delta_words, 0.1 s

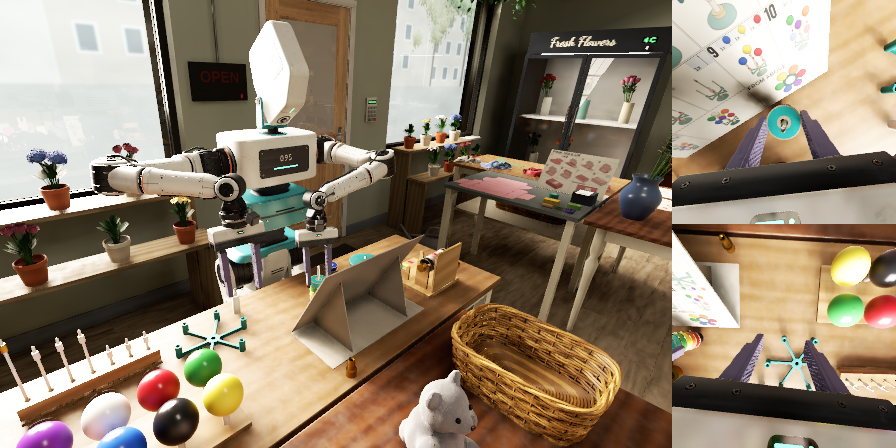R -218 514 800, 9 99 -12, -81 0 -59, 68. L -36 616 1012, 7 98 -21, -94 0 -33, 55. Base. Camera 733, 1 38 92, 100 -3 0

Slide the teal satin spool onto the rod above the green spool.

R right 0 L up 1 tipaway 0 open 13 B500500500
